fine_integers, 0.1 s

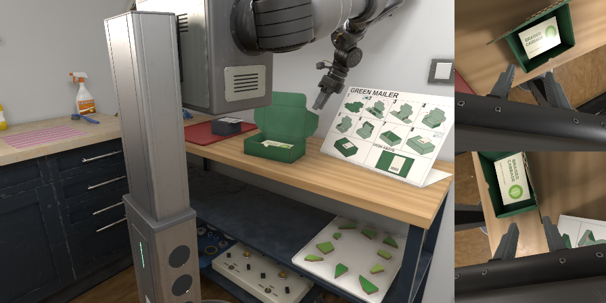R 587 20 208, -20 37 -91, 97 22 -12, 40. L 472 262 249, 3 -32 -95, -38 -88 28, 48. Base. Camera -388 -677 429, 57 75 -33, 79 -61 -3
58704,1970,20771,-17243,-21110,-2304,4011,47172,26170,24870,27747,-5384,1359,4778,0,0,0

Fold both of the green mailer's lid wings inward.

59854,2311,19944,-17019,-21162,-2417,4011,47981,28579,24620,25506,-11225,2637,4277,8,0,0
